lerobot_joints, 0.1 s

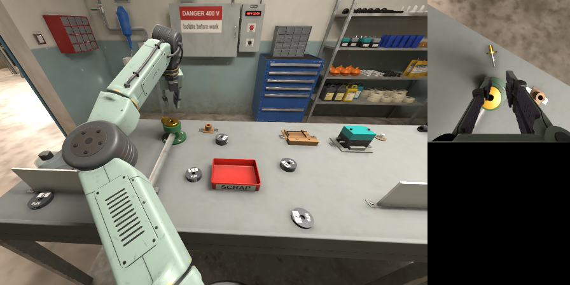R joints -59 109 71 61 -83 -99 138, 829 318 147, 30 23 -93, 63 -78 1, 28. Torso joints 573. Base. Camera 241 17 417, 78 16 -60, 20 -98 0
{"j1.pos": -58.6, "j2.pos": 108.8, "j3.pos": 71.4, "j4.pos": 61.3, "j5.pos": -82.8, "j6.pos": -98.7, "j7.pos": 137.6, "grip.pos": 23, "t1.pos": 573.4, "forward.pos": 0.0, "left.pos": 0.0, "turn_left.pos": 0.0}

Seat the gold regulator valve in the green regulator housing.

{"j1.pos": -54.9, "j2.pos": 106.4, "j3.pos": 73.9, "j4.pos": 53.7, "j5.pos": -80.1, "j6.pos": -97.3, "j7.pos": 137.9, "grip.pos": 27, "t1.pos": 573.4, "forward.pos": 0.0, "left.pos": 0.0, "turn_left.pos": 0.0}
